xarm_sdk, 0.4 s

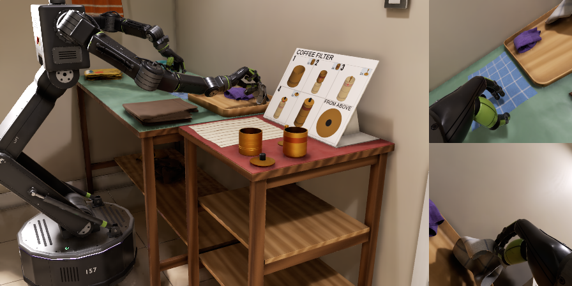R 746 -325 886, 87 -18 -46, 50 24 83, 0, tips 16 42 122, 23 58 125, 6 57 125, -10 42 56, -22 42 51. L 540 78 871, -13 -14 -98, -99 -1 13, 38, tips 15 -20 124, 24 -73 125, 6 -73 125, -10 -40 66, -21 -39 59. Base. Camera -260 -1911 1243, 43 85 -31, 89 -46 -1
right.set_servo_cartesian([746.3, -324.8, 886.3, 119.1, 17.1, 87.4])
right.set_gripper_position(0)
right.move_thumb(15.9, 42.2, 122.4)
right.move_index(22.7, 57.7, 125.3)
right.move_middle(6.2, 56.6, 125.1)
right.move_ring(-9.7, 42.5, 55.8)
right.move_little(-21.9, 41.7, 50.9)
left.set_servo_cartesian([539.9, 77.9, 870.7, 172.4, -7.7, -88.3])
left.set_gripper_position(336)
left.move_thumb(14.8, -20.4, 124.4)
left.move_index(23.6, -73.3, 125.4)
left.move_middle(6.0, -73.5, 124.9)
left.move_ring(-9.8, -40.1, 66.2)
left.move_little(-21.1, -38.5, 59.4)
base.move(0.0, 0.0, 0.0)

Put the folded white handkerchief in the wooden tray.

right.set_servo_cartesian([725.0, -318.5, 869.7, 122.2, 15.4, 87.4])
right.move_thumb(17.8, 61.8, 113.5)
right.move_index(21.1, 45.8, 120.9)
right.move_middle(5.4, 44.9, 119.1)
right.move_ring(-9.8, 42.2, 55.9)
right.move_little(-21.5, 41.6, 51.6)
left.set_servo_cartesian([540.1, 77.7, 870.7, 172.4, -7.7, -88.3])
left.set_gripper_position(338)
left.move_thumb(14.9, -20.8, 124.4)
left.move_middle(6.0, -73.0, 124.9)
left.move_ring(-9.8, -40.1, 66.3)
left.move_little(-21.1, -39.0, 59.1)
base.move(0.0, 0.2, 0.0)
